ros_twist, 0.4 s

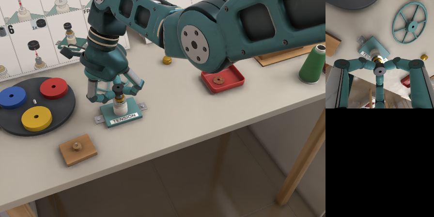R 555 156 75, 7 -22 -97, 31 -92 23, 22, tips 0 -20 135, 17 10 136, -17 10 136. Camera -4 287 648, 61 -27 -74, -38 -92 1

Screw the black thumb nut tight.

twist: {linear: {x: -0.006, y: 0.003, z: -0.001}, angular: {x: 0.01, y: -0.01, z: -2.20}}
gripper: {position: 0.007}
thumb: {thumb_x: 0.000, thumb_y: 0.000, thumb_z: 0.000}
index: {index_x: 0.000, index_y: 0.000, index_z: 0.000}
middle: {middle_x: 0.000, middle_y: 0.000, middle_z: 0.000}
